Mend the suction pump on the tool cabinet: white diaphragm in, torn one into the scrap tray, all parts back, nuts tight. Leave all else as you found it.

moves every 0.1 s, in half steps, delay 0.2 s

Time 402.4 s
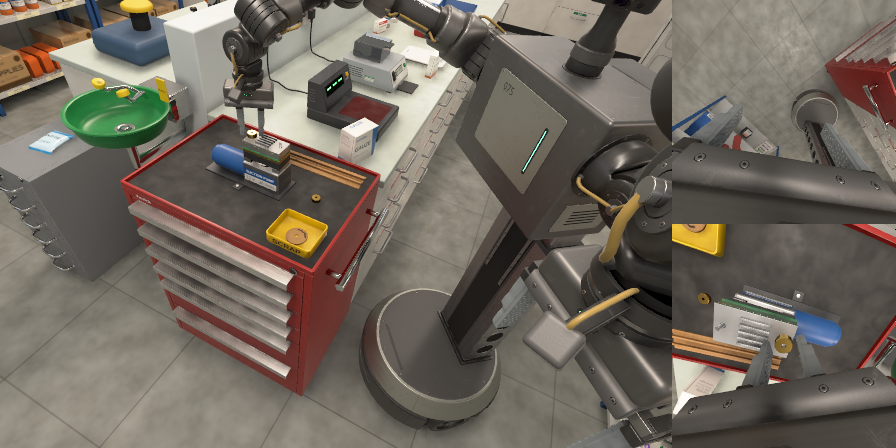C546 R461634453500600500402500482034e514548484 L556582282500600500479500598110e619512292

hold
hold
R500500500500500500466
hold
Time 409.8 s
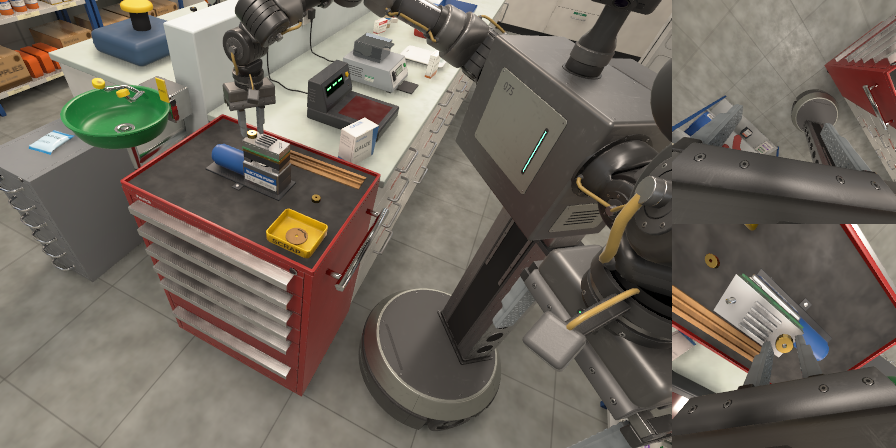C546 R461634453500600500413500451023e514548484 L556582282500600500479500598110e619512292

hold
R501500502500526500500
R501500502500570500500
R501500502500604500500
R500500500500614500500
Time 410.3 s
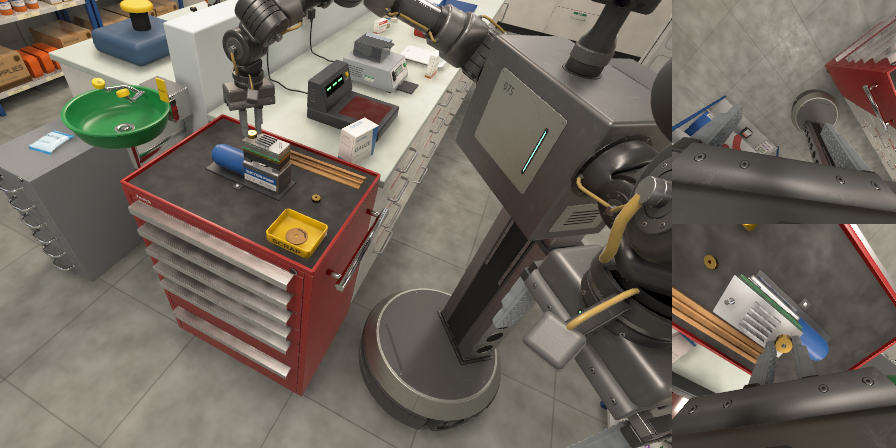C546 R461634453500600500407500463023e514550485 L556582282500600500479500598110e619512292

R500500500500616500500e496514501
R500500500500614500500e500502500
R500500500500616500500
R500500500500618500500e501504504
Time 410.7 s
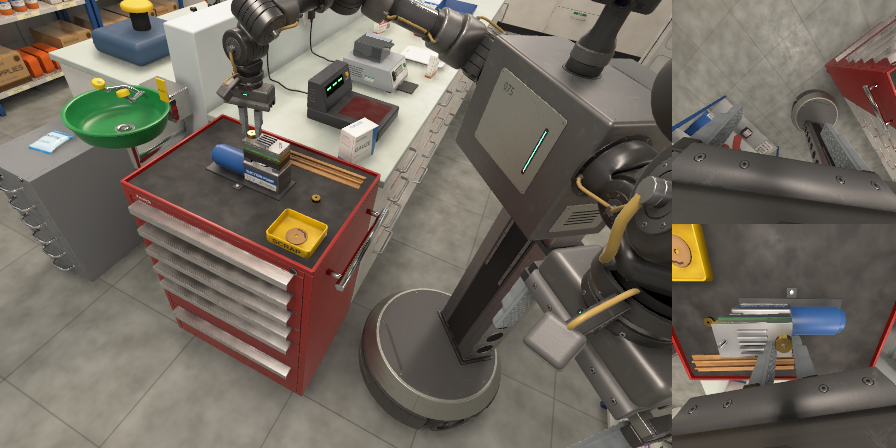C546 R461634453500600500405500532023e513553485 L556582282500600500479500598110e619512292

R500500500500616500500e503496501
R501500502500616500500e502494499
R501498502500616500500e501500502
R501498502500618500500e501502504
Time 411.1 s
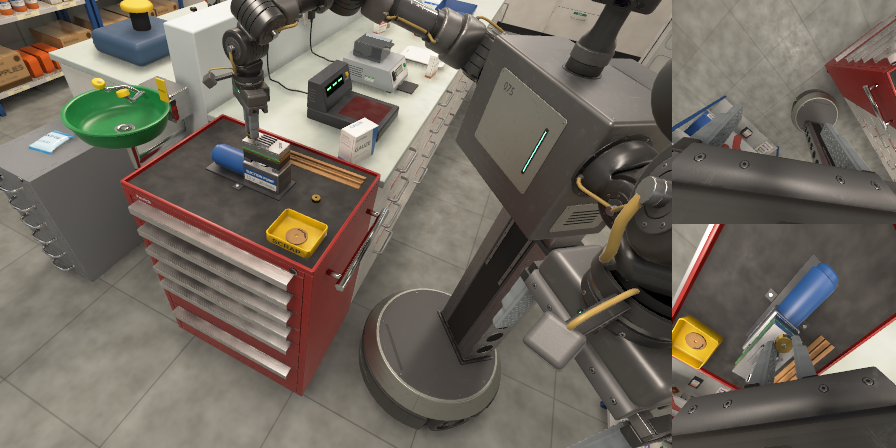C546 R461634453500600500460500592023e513553485 L556582282500600500479500598110e619512292

R501498502500616500500e500500500
R501498502500618500500e500498500
R499498503500616500500e502496499
R499498503500618500500e501498502
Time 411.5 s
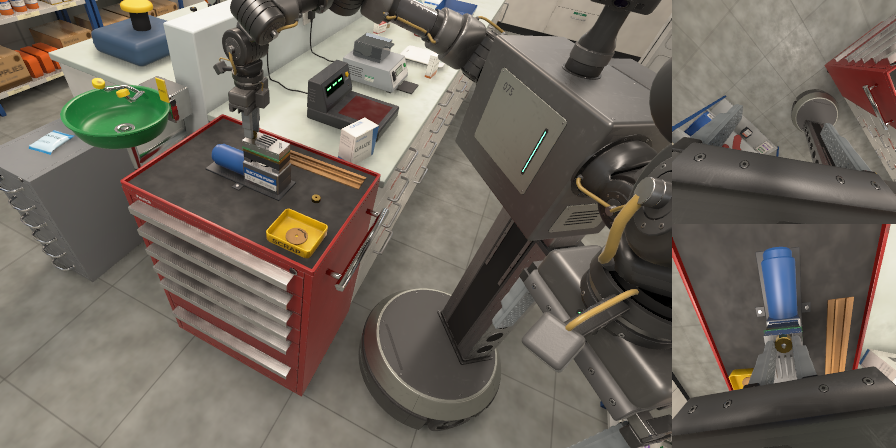C546 R461634453500600500542500591023e513553485 L556582282500600500479500598110e619512292

R501498502500616500500e501500502
R501498502500618500500e500500500
R501498502500600500500
R501498502500566500500e498502501
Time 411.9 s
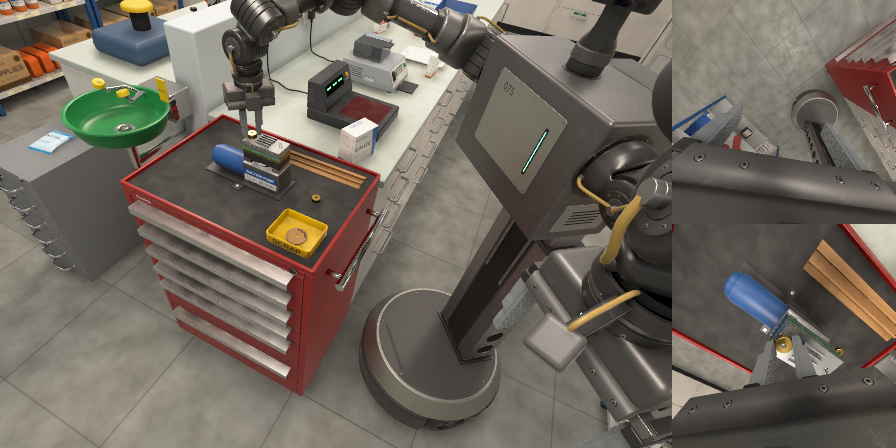C546 R461634453500600500595500531023e513553485 L556582282500600500479500598110e619512292

R501498502500540500500e502494499
R501498502500530500500
R501498502500530500500
R501498502500530500500
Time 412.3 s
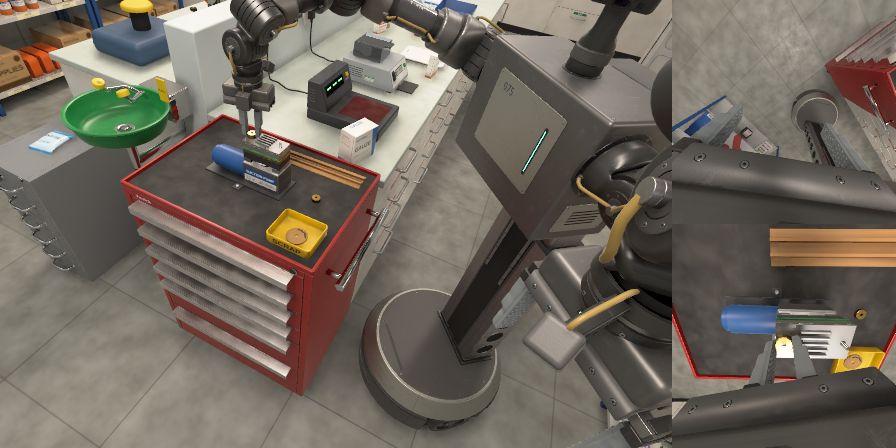C546 R461634453500600500597500475023e513553485 L556582282500600500479500598110e619512292

R501498502500530500500e500498500
R501498502500530500500e503490498
R501498502500530500500
R501498502500530500500
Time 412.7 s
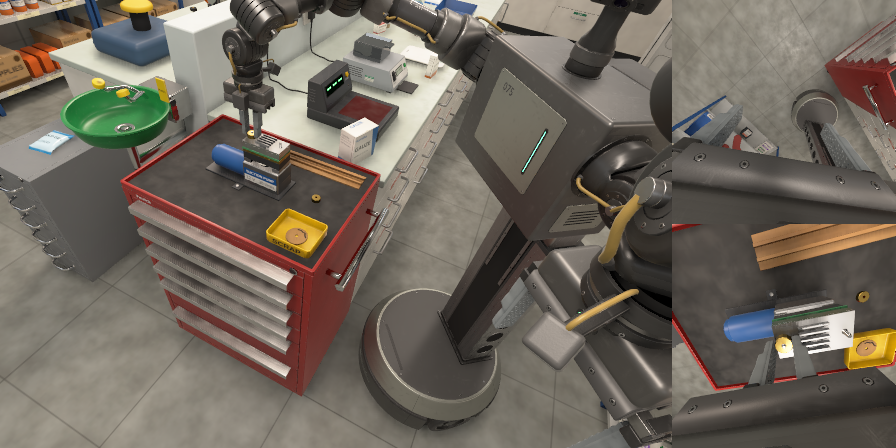C546 R461634453500600500589500455023e513553485 L556582282500600500479500598110e619512292

R501498502500530500500
R501498502500530500500
R501498502500526500500
R501498502500518500500e501496497
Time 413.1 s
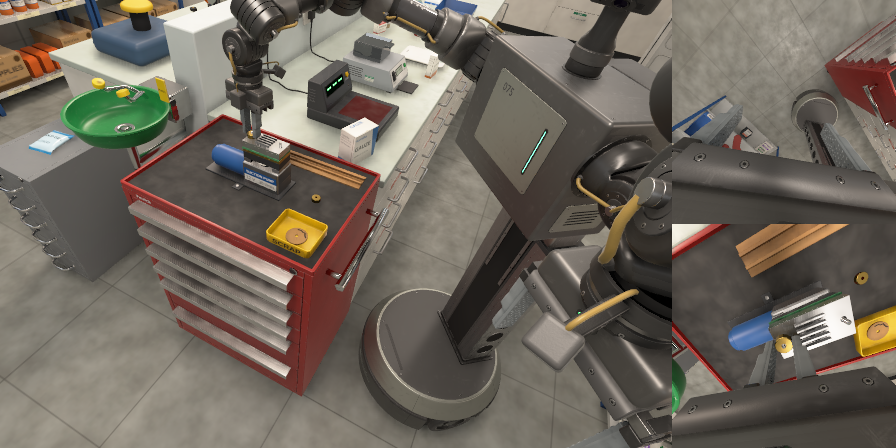C546 R461634453500600500579500439023e513553486 L556582282500600500479500598110e619512292

R501498502500514500500
R501498502500512500500
R501498502500510500500e502494499
R501498502500510500500e502490496
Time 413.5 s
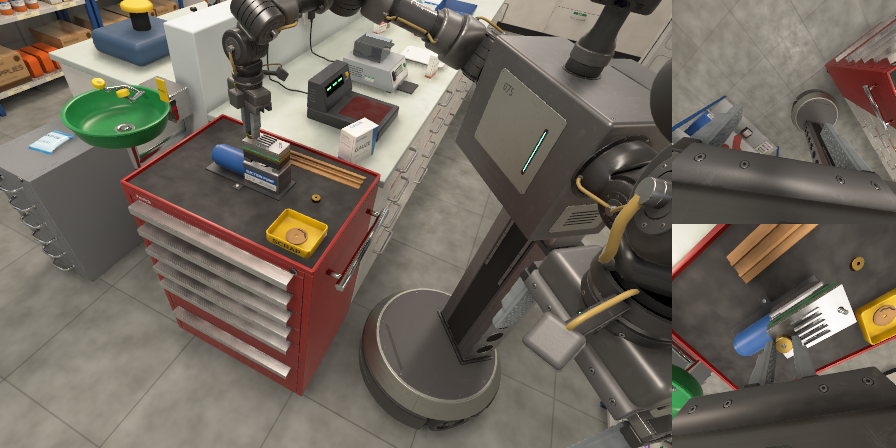C546 R461634453500600500568500427023e513553486 L556582282500600500479500598110e619512292

R501498502500510500500
R501498502500510500500
R501498502500510500500
R501498502500512500500
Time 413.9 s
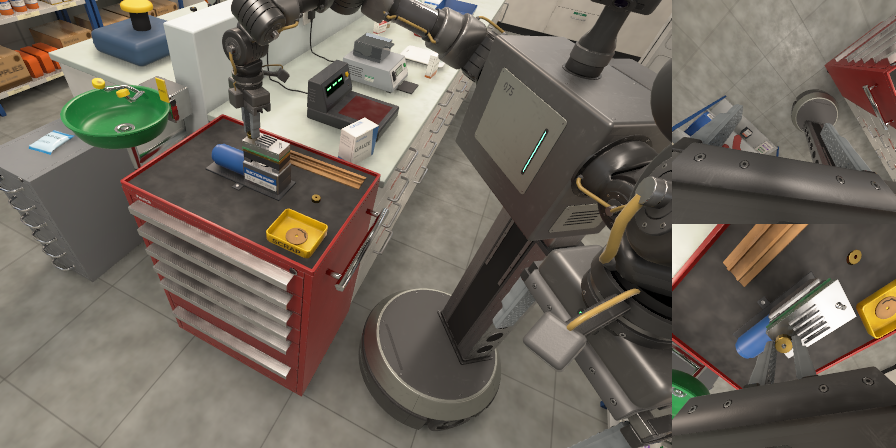C546 R461634453500600500564500423023e513552485 L556582282500600500479500598110e619512292

R501498502500512500500
R501498502500510500500
R501498502500514500500
R501498502500524500500
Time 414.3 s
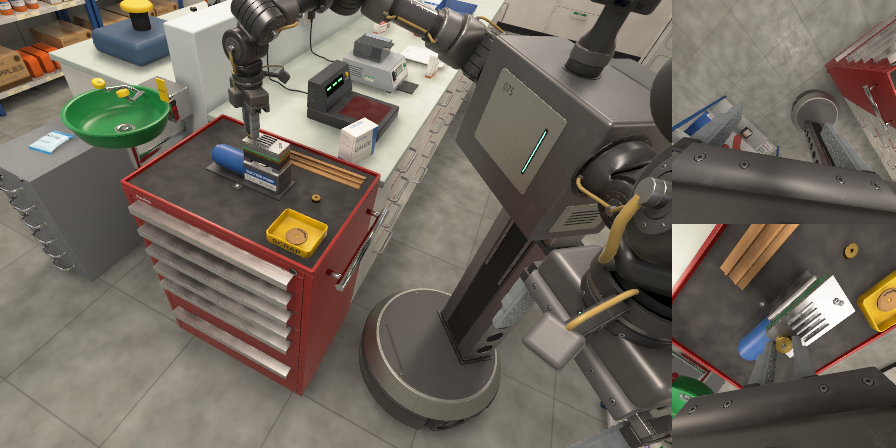C546 R461634453500600500557500418023e513553486 L556582282500600500479500598110e619512292

R501498502500526500500e501496497
R501498502500520500500
R501498502500512500500
R501498502500510500500
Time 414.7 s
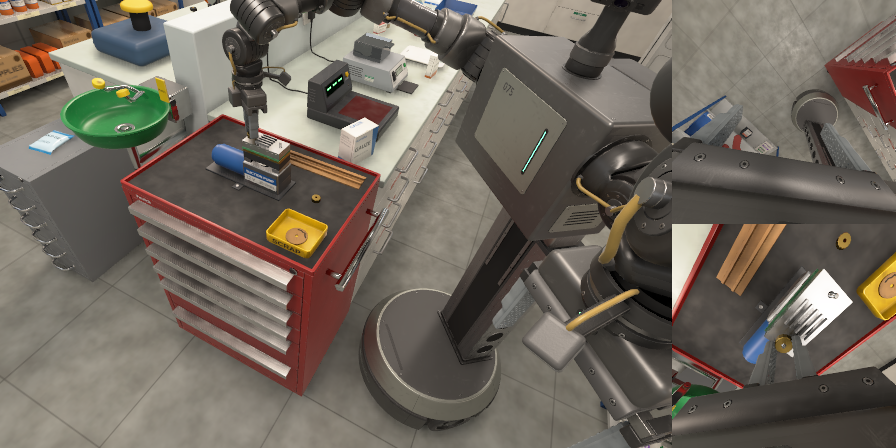C546 R461634453500600500545500411023e513553486 L556582282500600500479500598110e619512292

R501498502500510500500
R501500502500498500500
hold
hold
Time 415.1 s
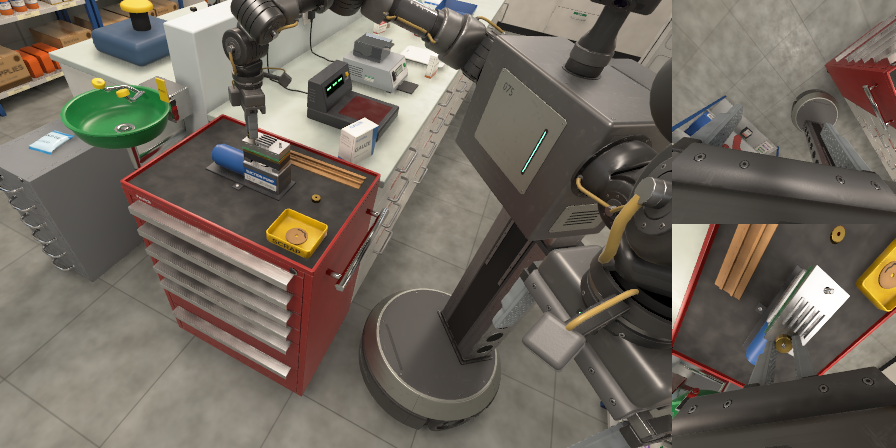C546 R461634453500600500539500408023e513553486 L556582282500600500479500598110e619512292

R501500502500498500500
hold
R501498502500502500500
R501498502500510500500
R501498502500516500500
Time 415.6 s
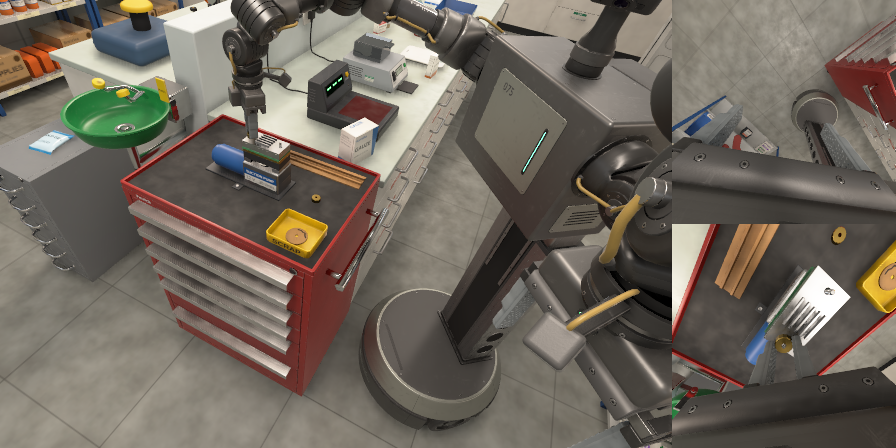C546 R461634453500600500541500409023e513553486 L556582282500600500479500598110e619512292

R501498502500518500500
R501498502500514500500e501492494
hold
hold
